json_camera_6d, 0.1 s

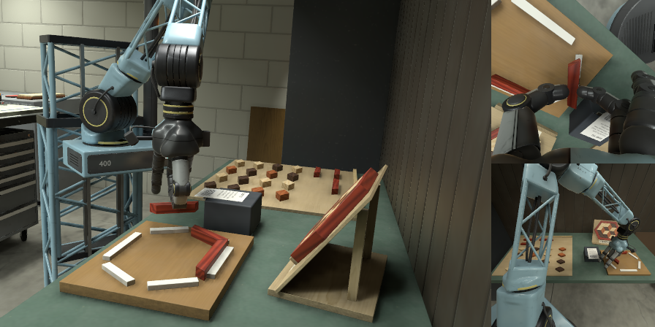R -144 82 871, -6 97 22, -30 -22 93, 12, tips 0 -19 158, 30 108 169, 0 16 160, -30 107 169. Base. Camera 361, 6 -98 -21
{"arm": {"position": [-0.144, 0.082, 0.871], "rotation": [-0.953, 0.010, -0.302, -0.297, -0.225, 0.928], "gripper": 0.012, "thumb": [0.000, -0.019, 0.158], "index": [0.030, 0.108, 0.169], "middle": [0.000, 0.016, 0.160], "ring": [-0.030, 0.107, 0.169]}, "base": [0.000, 0.000, 0.000]}

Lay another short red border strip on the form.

{"arm": {"position": [-0.156, 0.101, 0.866], "rotation": [-0.956, 0.008, -0.294, -0.289, -0.225, 0.931], "gripper": 0.000, "thumb": [0.000, -0.017, 0.157], "index": [0.030, 0.108, 0.169], "middle": [0.000, 0.012, 0.159], "ring": [-0.030, 0.107, 0.169]}, "base": [0.000, 0.000, 0.000]}
